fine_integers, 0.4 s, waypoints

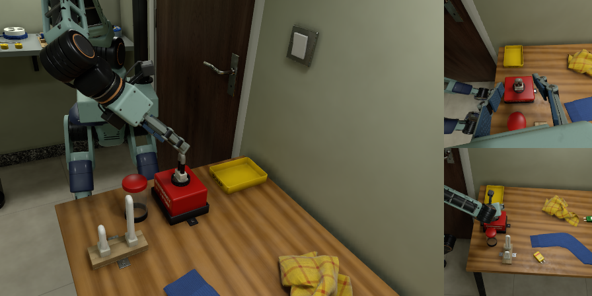R 535 98 211, -13 66 -74, 93 34 15, 76. Camera 1152 -63 597, -77 37 -53, 37 92 11
53545,9752,21092,-13882,-21226,-7068,7609

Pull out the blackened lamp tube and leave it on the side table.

53338,11580,20640,-15181,-18319,-7033,7609
